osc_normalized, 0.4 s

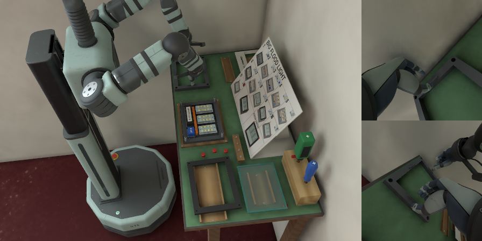R 431 116 828, 0 1 -100, 11 99 1, 26, tips 13 21 104, 17 59 105, 3 60 105, -10 60 102. L 452 317 828, 0 0 -100, -11 -99 0, 15, tips 12 -20 104, 13 -59 105, 6 -36 62, -8 -34 56. Base. Camera 258 -968 1869, 6 64 -77, 98 -18 -8

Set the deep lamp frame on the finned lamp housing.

[0.001, 0.003, -0.012, 0.000, 0.000, 0.000, 0.32, 0.000, 0.000, 0.000, 0.000, 0.000, 0.000, 0.000, 0.000, 0.000, 0.000, 0.000, 0.000, -0.002, 0.000, -0.012, 0.000, 0.000, 0.000, 0.60, 0.000, 0.000, 0.000, 0.000, 0.000, 0.000, -0.006, 0.000, -0.001, 0.000, 0.000, 0.000, 0.000, 0.000, 0.000]
